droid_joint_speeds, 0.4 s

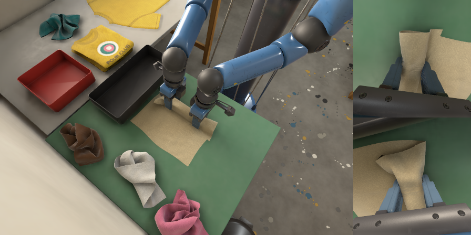R joints -18 -1 87 -1 -84 -72, 424 -111 819, 6 0 -100, -100 2 -6, 40. L joints -30 6 80 -2 -83 -60, 427 21 818, 6 1 -100, 100 -2 6, 38. Torso joints 796. Base. Camera 763 158 1503, -38 -28 -88, -60 80 1

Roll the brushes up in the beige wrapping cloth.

[0.00, 0.01, -0.07, 0.00, 0.06, 0.00, 0.60, 0.00, 0.01, -0.08, 0.00, 0.06, 0.00, 0.62, 0.021, 0.000, 0.000, 0.000]
